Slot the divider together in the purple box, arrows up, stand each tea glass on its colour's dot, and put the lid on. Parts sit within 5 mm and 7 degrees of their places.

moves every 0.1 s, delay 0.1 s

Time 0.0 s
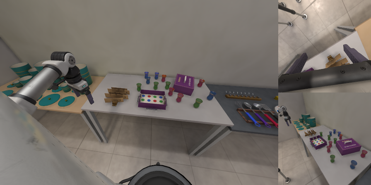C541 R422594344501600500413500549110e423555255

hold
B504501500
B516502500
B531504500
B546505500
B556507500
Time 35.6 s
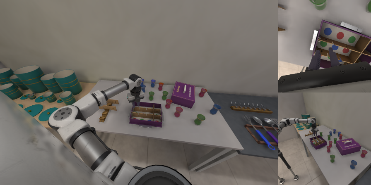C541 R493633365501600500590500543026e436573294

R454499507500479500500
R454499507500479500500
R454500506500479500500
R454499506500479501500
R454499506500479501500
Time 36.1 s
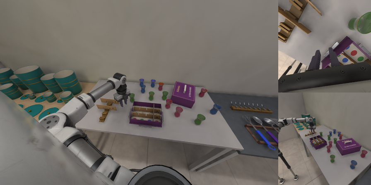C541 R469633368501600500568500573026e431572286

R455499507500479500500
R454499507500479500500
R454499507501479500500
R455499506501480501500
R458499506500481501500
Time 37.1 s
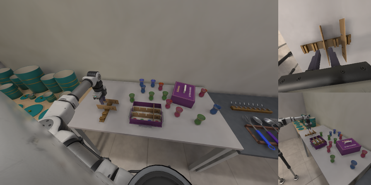C541 R430632373501600500513500599026e429572283

R500500500
hold
R500502500
R502508500
R503515500
R503520500
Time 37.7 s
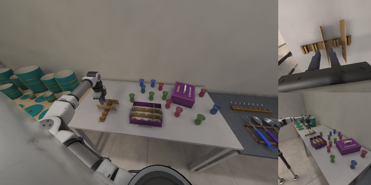C541 R430633373501600500513500599026e429573283

R502521500
R501519500e499513499
R501517500
R500514500
R500511500
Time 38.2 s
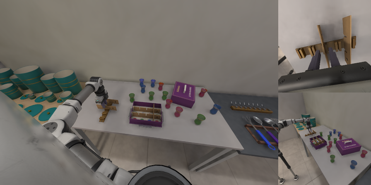C541 R431643373501600500513500599026e429578283

R500507499
hold
hold
R500500500501500500474
hold
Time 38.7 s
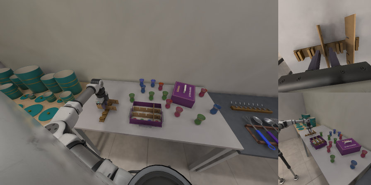C541 R431646373501600500513500599026e429579283

hold
hold
hold
hold
hold
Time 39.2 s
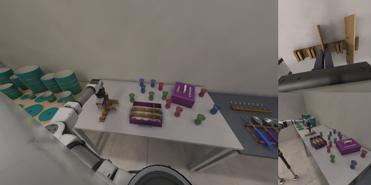C541 R431646373501600500513499599002e429580282

hold
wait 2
R500490500
R500478500
R500464500
R503459499499502500500
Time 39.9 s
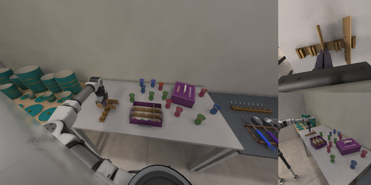C541 R431640373501600501513499599002e429577282

R514463498500508500500
R526473497500514500500
R534485495500518500500
R537491495499520500500
R538496495499520500500
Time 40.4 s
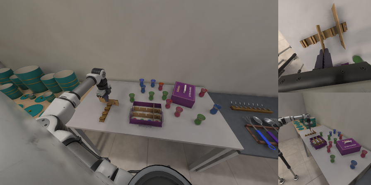C541 R442626371500600501532499595002e429569282

R538496495500520500500
R538496495500520500500
R538495495500521500500
R538496495499521500500
R538497494500520499500
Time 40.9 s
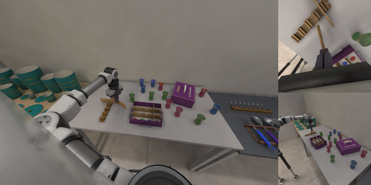C541 R461624369500600500564500577002e430568284

R538499495500520499500
R538500495500520500500e506503511
R538500495499520500500e507505513
R538500495499520500500e508504514
R537500495500521499500e508501513
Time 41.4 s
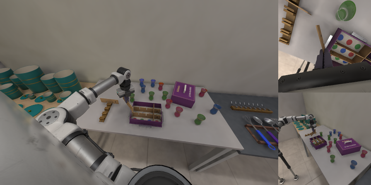C541 R480623366500600500586500551002e433568289

R538501495500521499500
R537502495500520499500
R538504495500520500500
R537506495500520500500
R537509495500520500500
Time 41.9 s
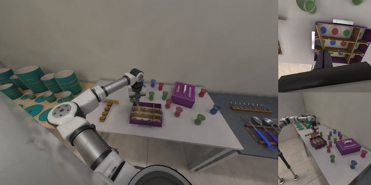C541 R499625364500600500599500517002e438569296

R536510495500519500500
R533511495500517500500
R524511497500513500500
R513512498500508499500
R505508499
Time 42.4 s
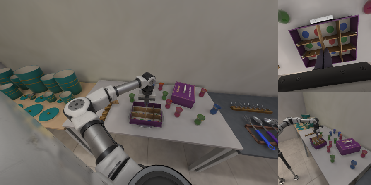C541 R515630362500600500599500488002e445571304

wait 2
R500500500
R500502501500500501500
R500503501
R500504500
R500505500
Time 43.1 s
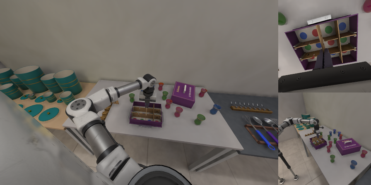C541 R515632362500600500599500487002e445572305

R500506500
R500506500
R500506500
R500505500
R500503500
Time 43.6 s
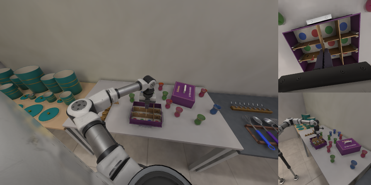C541 R515635362500600500599500487002e445574305

hold
hold
hold
hold
hold
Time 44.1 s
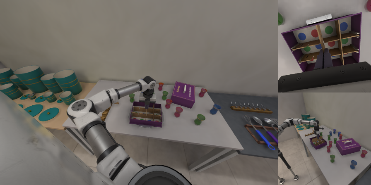C541 R515635362500600500599500487002e445574305

R500507500
R500515500
R500520500
R500521500
R500518500
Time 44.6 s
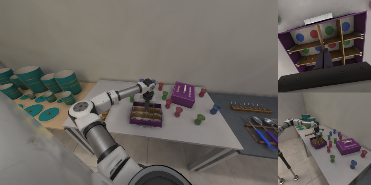C541 R515641362500600500599500487002e445576305

R500515500
R500512500
R500510500
hold
hold
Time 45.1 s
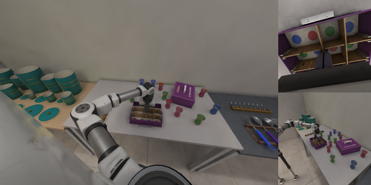C541 R515647362500600500599500487002e446579306

R500501500
hold
hold
hold
R500500500
hold
hold
hold
R500500500500500500516
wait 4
